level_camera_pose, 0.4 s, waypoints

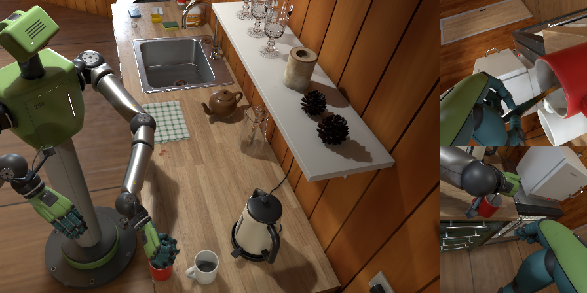R -369 925 538, 0 100 0, 91 0 -42, 96, tips 15 -12 123, 21 106 124, 4 106 125, -13 107 122, -28 104 102. L -46 1030 494, 90 43 -5, 6 -1 100, 4, tips 18 -32 107, 19 -58 108, 7 -44 68, -10 -41 61, -22 -40 55. Camera 1177, 6 73 68, 100 -9 0
R408731385500600500591500458096t500500500i500500500m500500500r500500500l500500500 L489758374590543495506499600004t500500500i500500500m500500500r500500500l500500500

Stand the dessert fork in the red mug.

L489758374590543495506499600007t500503501i500497500r500501500
